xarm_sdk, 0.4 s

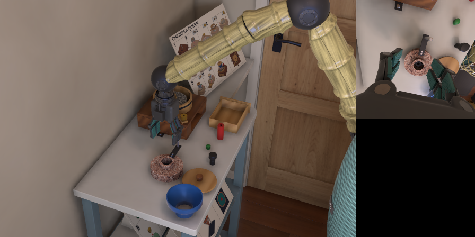R 748 -196 128, 0 -1 -100, -95 32 0, 71. Camera 504 1055 1158, 13 -79 -60, -99 -16 0
arm.set_servo_cartesian([747.7, -195.9, 127.9, -179.8, -0.4, -108.6])
arm.set_gripper_position(542)

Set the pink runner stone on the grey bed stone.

arm.set_servo_cartesian([737.6, -152.0, 75.7, -180.1, -0.2, -104.4])
